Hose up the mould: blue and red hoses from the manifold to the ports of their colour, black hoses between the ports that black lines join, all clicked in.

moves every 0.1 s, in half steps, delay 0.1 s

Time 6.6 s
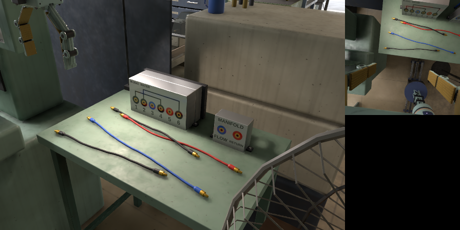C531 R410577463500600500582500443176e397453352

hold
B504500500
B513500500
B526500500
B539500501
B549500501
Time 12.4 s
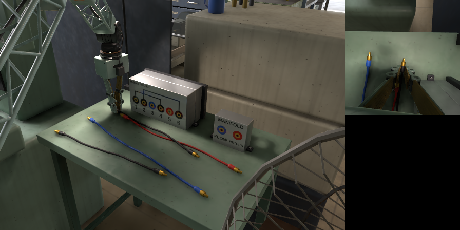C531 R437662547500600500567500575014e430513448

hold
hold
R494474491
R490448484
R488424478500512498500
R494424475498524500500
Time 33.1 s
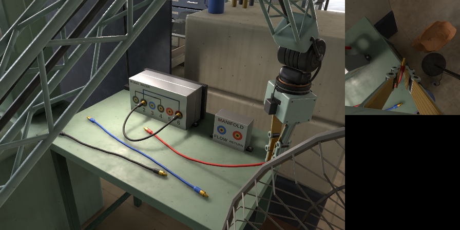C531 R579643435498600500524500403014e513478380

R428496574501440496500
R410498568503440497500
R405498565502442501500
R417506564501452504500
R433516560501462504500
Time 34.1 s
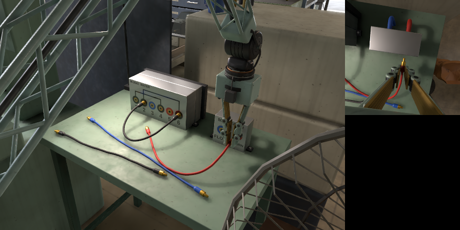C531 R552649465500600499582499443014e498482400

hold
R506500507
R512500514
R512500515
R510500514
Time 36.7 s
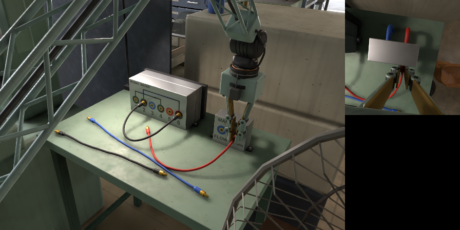C531 R556649471500600500582500443014e500486403

hold
hold
hold
hold
R492474492
R480446487
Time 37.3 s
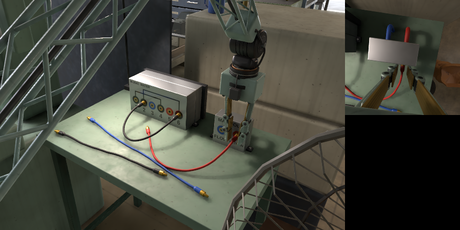C531 R555647470500600500582500443034e499484401

R450430496502490500500
R419442514500478500500
R393468534498468500500
R384492548498462500500
R382510557498458500500
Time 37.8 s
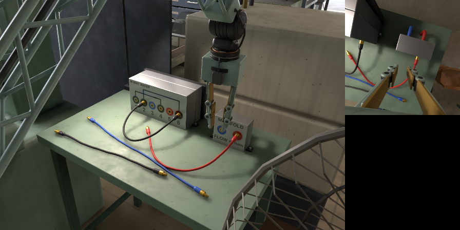C531 R534635475501600501592499462034e484473401

R382514557499458502500
R384512556499458502500
R384512556499458502500
R382514557500460502500
R384514556501462504500
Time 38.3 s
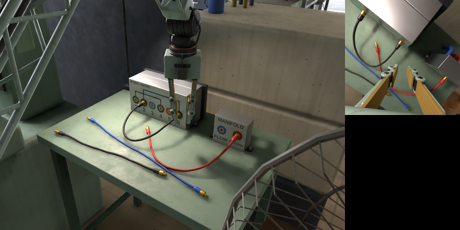C531 R503638490502600499600498499034e466474411

R386518554501468504500
R392526552501474504500
R412540543503486503500
R438554532
R467558517503500503500
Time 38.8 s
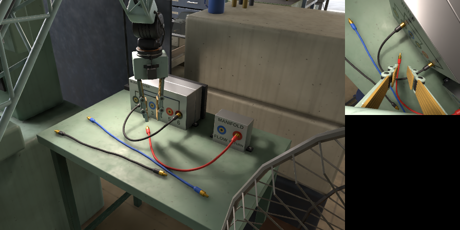C531 R479647502501600499598499518034e453480422

R485548508
R498528500
R502510500
hold
hold
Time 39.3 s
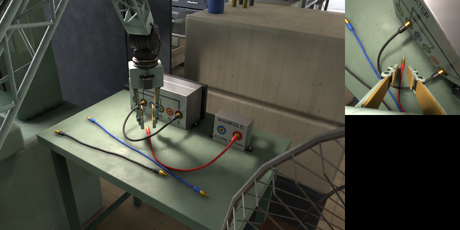C531 R477654502500600500598500518034e454483425

R500520500500498500500
R500540500
R500546500500498500500
R500534500
R500516500
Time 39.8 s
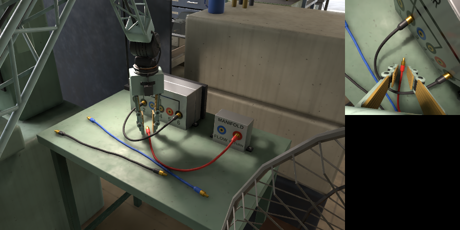C531 R477662503500600500598500519034e455488428

hold
hold
hold
R500502500500500500466
hold
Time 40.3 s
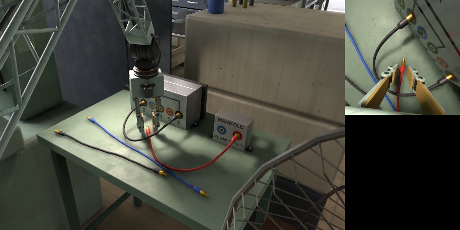C531 R477663502500600500598500519033e455488428

hold
hold
hold
hold
hold
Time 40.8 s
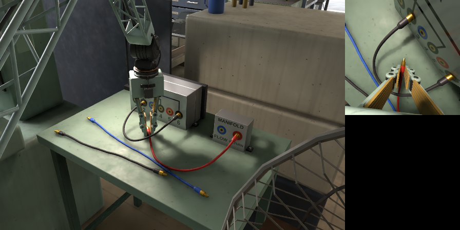C531 R477663502500600500598500519014e455488429

hold
R500478500500510500500
R500458500500522500500
R502446500500536500500
R504454501498546500500
R509458502498552500500
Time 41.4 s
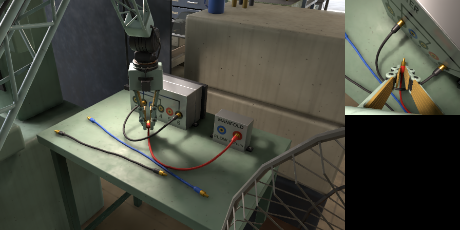C531 R477653502500600500600500495014e454483424

R513460503498552500500
R520464505500552500500
R529474507500550500500
R540490512500544500500
R548502517500536500500
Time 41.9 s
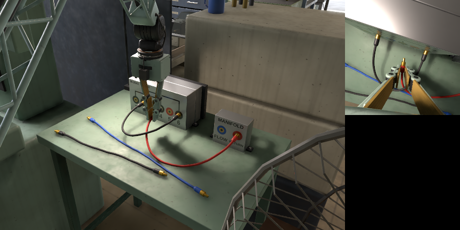C531 R483645504500600500587500451014e456481422

R540514521500522500500
R526518522
R512512515
hold
R500498500
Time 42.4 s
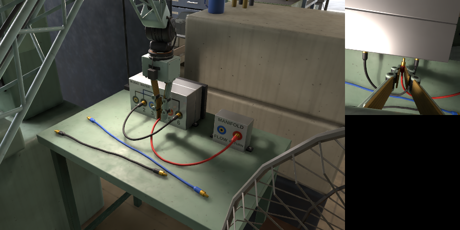C531 R490649508500600499582500443014e461486425

hold
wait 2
R500500498
hold
hold
R500498500
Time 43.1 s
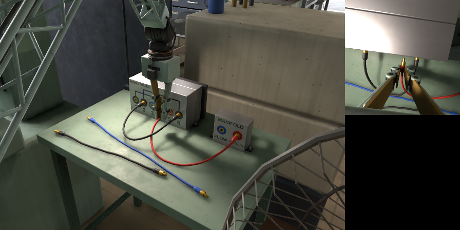C531 R490648508500600500582500443014e460486425

hold
hold
R504500507
R507500513
R510500516
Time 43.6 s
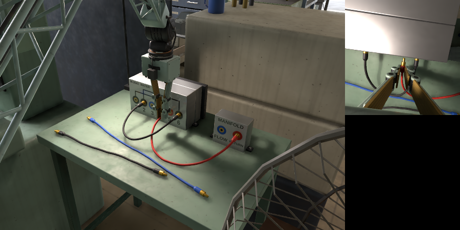C531 R490648509500600500582500443014e461487425

R510500514
R509500512
R509500510
R510500514
R513500517
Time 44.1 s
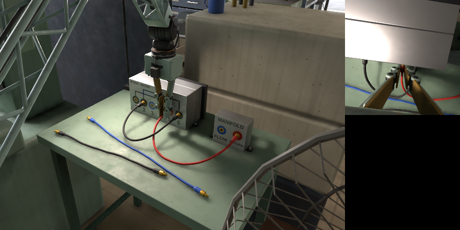C531 R492648512500600499582500443014e462489427

R516500523
R517500525
R518500529
R520500530
R520500530
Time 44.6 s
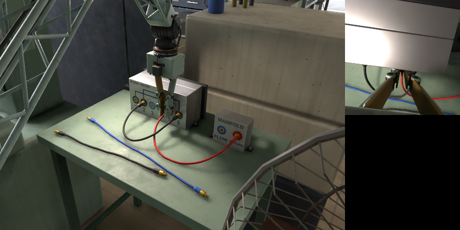C531 R494648514499600497582499443014e463492429

hold
hold
R507500513
R501500504
R500500498
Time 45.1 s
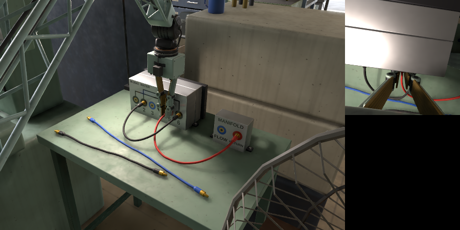C531 R494648514499600499582500443014e463491428

R499498494
hold
hold
R499498496500500500520
hold
hold
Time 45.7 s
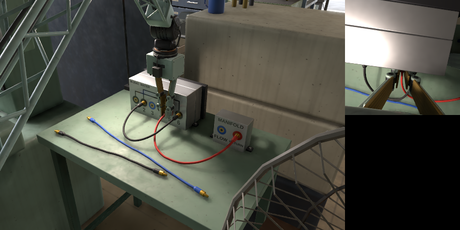C531 R494649514500600500582500443014e463490427

hold
hold
hold
hold
hold
R492474492
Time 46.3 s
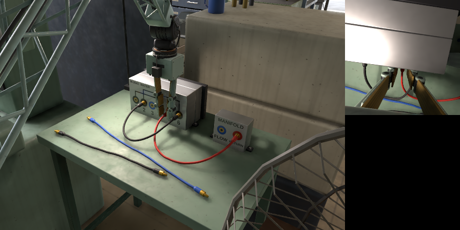C531 R493648513500600500582500443034e462490427

R480448485500498500500
R449432486500484500500
R417442497500466500500
R390468507498452499500
R382490516498446499500
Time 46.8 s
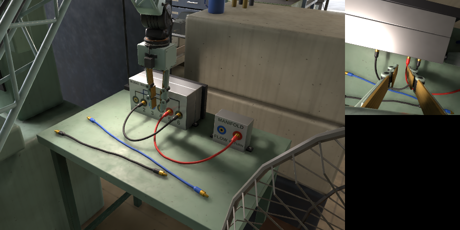C531 R480636511500600501590500457034e451478421

R384510523498444500500
R388512522499444502500
R392510521499444502500
R394512521499444502500
R392512521500444502500
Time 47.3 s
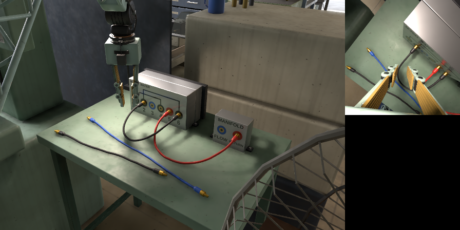C531 R451637517501600500600499507034e435480426

R392514521500444502500
R390518524500446502500
R394526523500448502500
R410542519501452504500
R433556513501462504500
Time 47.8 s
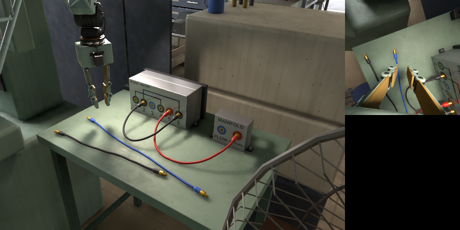C531 R423642523502600500584499555034e419485431

R463558507501474504500
R484548504500484502500
R498526500500492502500
R500510502
R502498500
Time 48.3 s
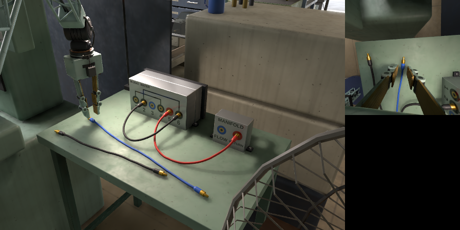C531 R415654524501600499572500569034e416491436

hold
hold
hold
R500520500500496500500
R500540500500492500500
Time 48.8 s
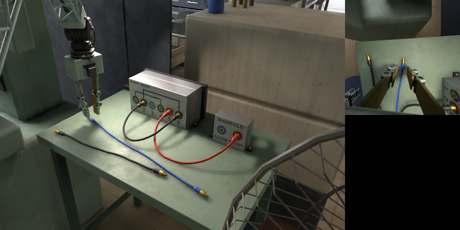C531 R416654524500600500572500569034e416492436

R500548500
R500536500502496501500
R500516500502498501500
hold
R500500500
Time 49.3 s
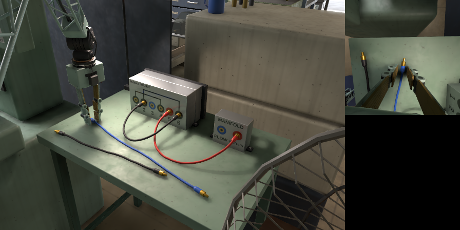C531 R416662524500600500569500572034e417496439

hold
hold
hold
R500500500500500500466
hold
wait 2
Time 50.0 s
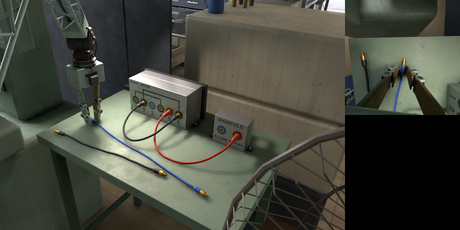C531 R416662524500600500569500572020e417496439

hold
hold
hold
hold
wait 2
R500472500500508500500
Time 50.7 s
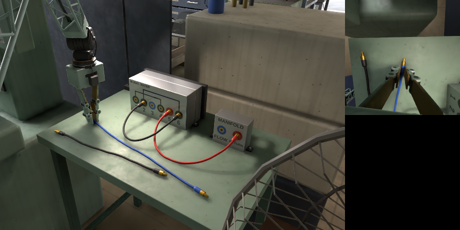C531 R416662524500600500569500572014e417496439

R502442500500520500500
R508412498500534500500
R518408497498546500500
R540420496498554500500
R562440492498556500500
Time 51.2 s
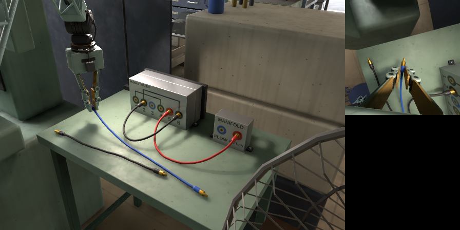C531 R420643524500600501589499545014e419484431

R576466491498556500500
R582484491498556500500
R586494490498554499500
R588498490500554498500
R588496490500554498500
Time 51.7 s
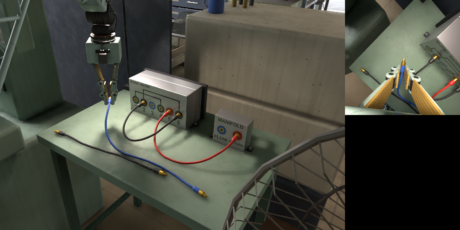C531 R441638521499600500600501496014e432482428

R590498489500554498500
R595502490500556498500
R595510492500554498500
R582528500500544498500
R566544508500532498500
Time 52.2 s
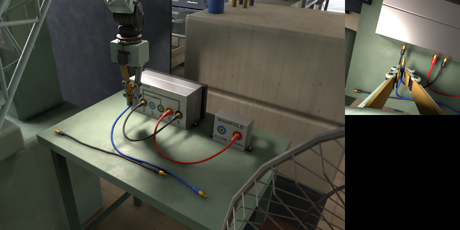C531 R465640519499600500586501450014e446484427

R542548510501518496500
R521540511
R504522507
hold
R498498499500500500500
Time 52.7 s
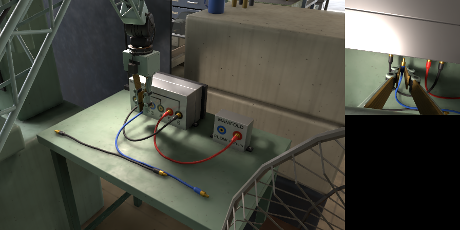C531 R471649521500600500582500443014e449490431

hold
hold
hold
R504500509
R508500515
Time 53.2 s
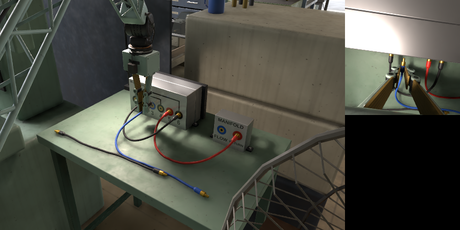C531 R471648521500600500582500443014e449490431

R510500516
R509500512
R509500512
R507502511
R510500514
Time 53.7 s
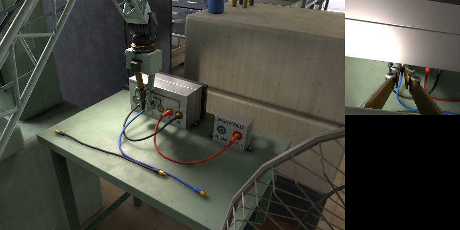C531 R473648525500600499582500443014e450493433

R513500517
R516500523
R516500523
R518500529
R520502530
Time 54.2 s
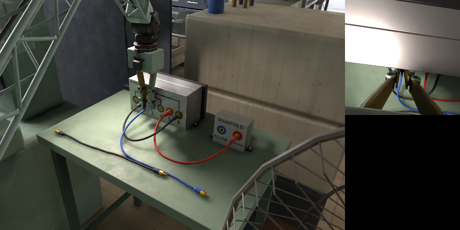C531 R475648527499600498582499443014e451496435

R517502525
hold
hold
hold
R507500513
R501500504
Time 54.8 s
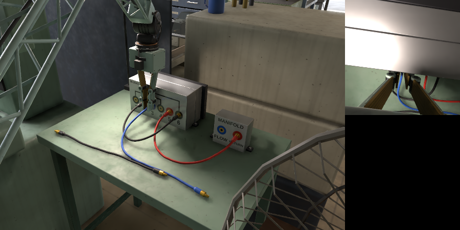C531 R475648527498600496582500443014e452498436

R500500498
R499498496
hold
hold
R499498496500500500520
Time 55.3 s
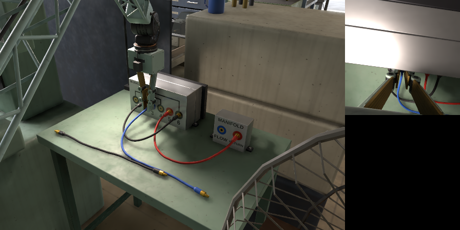C531 R475648527500600500582500443014e451495434

hold
hold
hold
hold
hold
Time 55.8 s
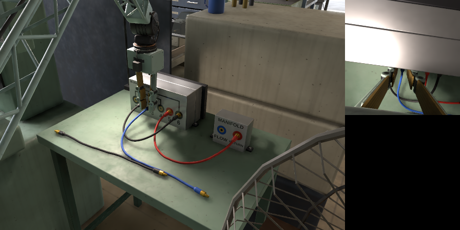C531 R474648526500600500582500443034e451494434

R496472491
R494446477500502500500
R504428443500516500500
R519440415500532500500
R538464391498544500500
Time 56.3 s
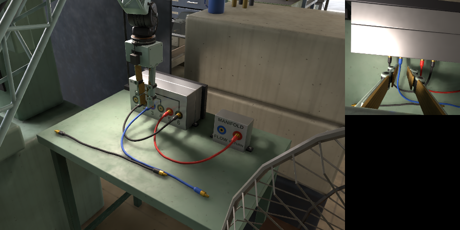C531 R475636516500600501575500434034e451481424

R548488382498550500500
R557508382496554501500
R559508382496558501500
R557508384496558501500
R558510386496558501500
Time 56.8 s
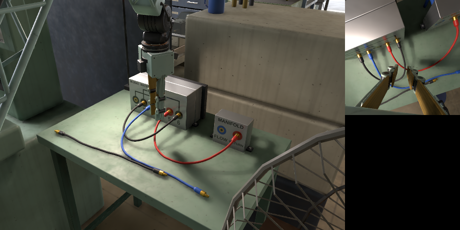C531 R489636485500600502535502406034e459467407

R556510389496558501500
R554510389494558500500
R554510389494558500500
R554510387496558499500
R558510386496556499500
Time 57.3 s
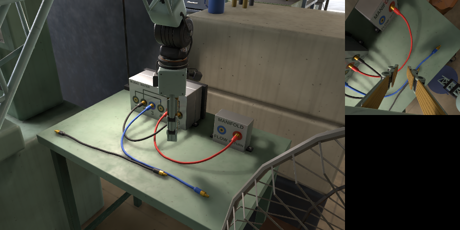C531 R502638459500600501488501401034e467461396

R557510384496556499500
R557516384496556499500
R556522389496552499500
R545538410496544499500
R535554433496536499500
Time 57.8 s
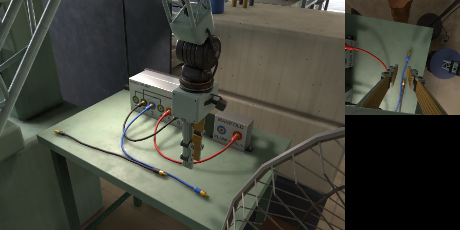C531 R518644427499600502439501421034e481457381

R519560462496524499500
R508550483496514499500
R501530498498508499500
hold
hold
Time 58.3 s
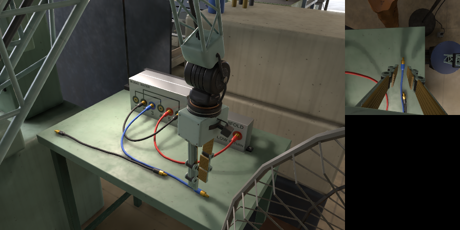C531 R520654422499600501429500430034e488462384

hold
R500502500
hold
hold
R500502500
hold
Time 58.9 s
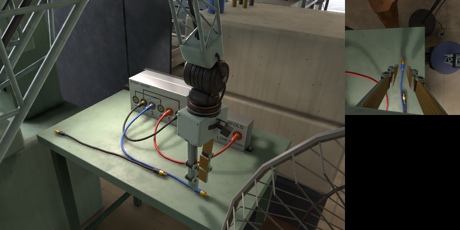C531 R520654422500600500429500430034e488463384

hold
hold
R498520500500492500500
R498538500500488500500
R498544500500490500500
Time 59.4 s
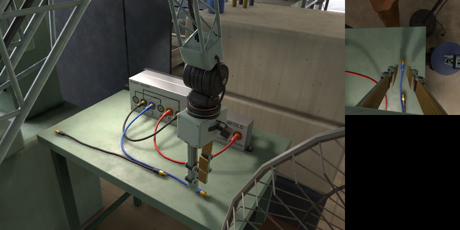C531 R520657422500600500432500427034e488463385

R498532500
R498518500500498500500
hold
hold
hold
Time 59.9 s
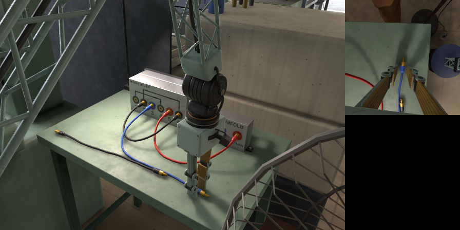C531 R520662423499600500434500425034e491468389

R502500500500500500466
hold
R500500500
hold
hold
hold
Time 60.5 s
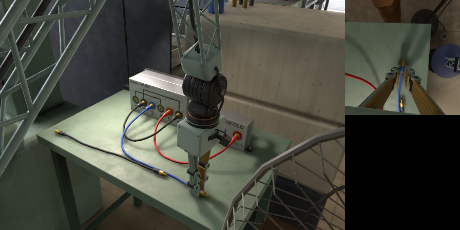C531 R520662422500600500434500425014e491468389

hold
hold
R500472500500490500500
R500442502500478500500
R501420504500462500500
R505420511500450500500
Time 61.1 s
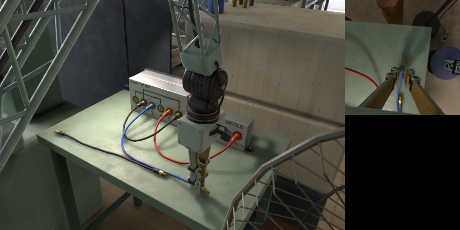C531 R520654423500600500443500418014e486462383

R509428527498444500500
R513438542498444500500
R519460557498444500500
R523476564500444500500
R526492570502444500500
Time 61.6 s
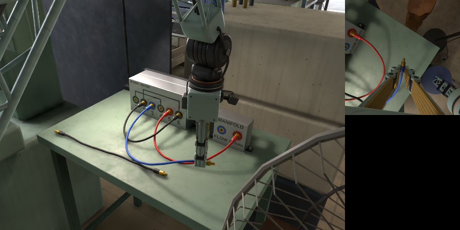C531 R523639432500600499490499401014e481458382

R524498570502444500500
R524498568502444500500
R524498568502444500500
R524498570504446499500
R525502574504446499500
